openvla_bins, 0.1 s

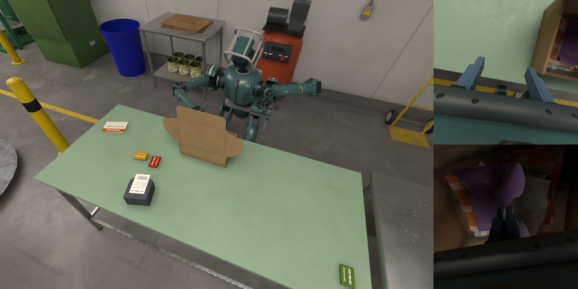R -81 -24 1322, 15 74 65, -92 -13 37, 3. L 231 -98 1233, -15 88 45, -93 -28 23, 70. Base. Camera 1857, 2 -68 -74

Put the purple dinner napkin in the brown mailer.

127 128 129 128 128 128 0 128 128 128 128 128 128 162 128 128 128
